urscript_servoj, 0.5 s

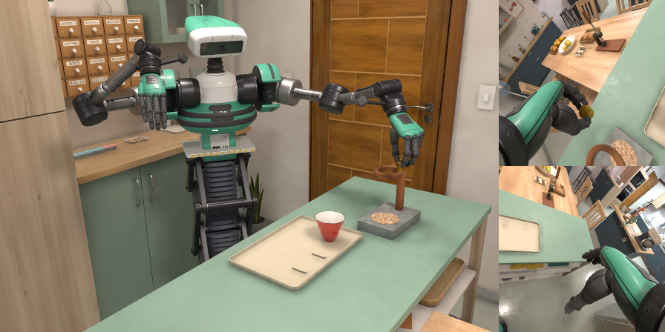R joints 84 60 -47 114 -108 100 -136, 464 -244 397, 0 0 -100, 100 0 0, 96, tips 15 -12 123, 21 106 124, 4 106 125, -13 107 122, -28 104 102. L joints 83 41 -53 47 59 -70 5, 682 417 267, 0 1 -100, -100 -10 0, 21, tips 15 -27 124, 23 -63 125, 6 -62 125, -10 -43 56, -22 -41 51. Torso joints 340. Base. Camera 1775 -296 674, -92 22 -31, 24 97 -3
servoj([1.4684, 1.0521, -0.8123, 1.9890, -1.8904, 1.7485, -2.3781]) # right
rq_move(0) # right
set_thumb([0.015, -0.012, 0.123]) # right
set_index([0.021, 0.106, 0.124]) # right
set_middle([0.004, 0.106, 0.125]) # right
set_ring([-0.013, 0.107, 0.122]) # right
set_little([-0.028, 0.104, 0.102]) # right
servoj([1.4465, 0.7086, -0.9267, 0.8195, 1.0284, -1.2168, 0.0941]) # left
rq_move(200) # left
set_thumb([0.015, -0.027, 0.124]) # left
set_index([0.023, -0.063, 0.125]) # left
set_middle([0.006, -0.062, 0.125]) # left
set_ring([-0.010, -0.043, 0.056]) # left
set_little([-0.022, -0.041, 0.051]) # left
set_torso([0.340])
set_base([0.000, 0.000, 0.0000])

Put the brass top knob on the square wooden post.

servoj([1.4680, 1.0530, -0.8119, 1.9886, -1.8899, 1.7480, -2.3790]) # right
servoj([1.4131, 0.7857, -0.9479, 0.9855, 0.9134, -1.2872, 0.3999]) # left
rq_move(239) # left
set_thumb([0.017, -0.046, 0.118]) # left
set_index([0.022, -0.052, 0.122]) # left
set_middle([0.005, -0.053, 0.121]) # left
set_ring([-0.010, -0.043, 0.055]) # left
set_little([-0.021, -0.041, 0.052]) # left
set_base([0.000, 0.000, -0.0003])
